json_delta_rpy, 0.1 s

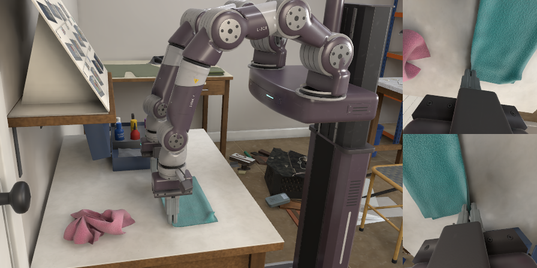R 475 -3 25, 0 1 -100, 100 1 0, 9. L 468 238 22, 0 0 -100, -100 -2 0, 2. Base. Camera 612 1099 574, -23 -91 -35, -97 23 3

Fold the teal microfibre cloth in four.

{"right": {"grip": 0.25}, "left": {"grip": 0.20}}
